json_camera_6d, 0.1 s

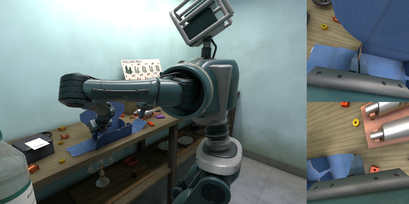R -87 101 1142, -37 88 31, 67 3 74, 0. L -310 168 908, -48 62 62, 68 -19 71, 2. Base. Camera 449, 0 -96 -27
{"right": {"position": [-0.087, 0.101, 1.142], "rotation": [-0.641, -0.482, 0.597, 0.671, 0.025, 0.741], "gripper": 0.000}, "left": {"position": [-0.310, 0.168, 0.908], "rotation": [-0.558, -0.763, 0.326, 0.675, -0.190, 0.713], "gripper": 0.002}, "base": [0.000, 0.000, 0.000]}

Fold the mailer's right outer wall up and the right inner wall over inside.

{"right": {"position": [-0.099, 0.093, 1.125], "rotation": [-0.619, -0.474, 0.626, 0.643, 0.151, 0.751], "gripper": 0.015}, "left": {"position": [-0.307, 0.167, 0.912], "rotation": [-0.552, -0.765, 0.331, 0.688, -0.193, 0.700], "gripper": 0.000}, "base": [0.000, 0.000, 0.000]}
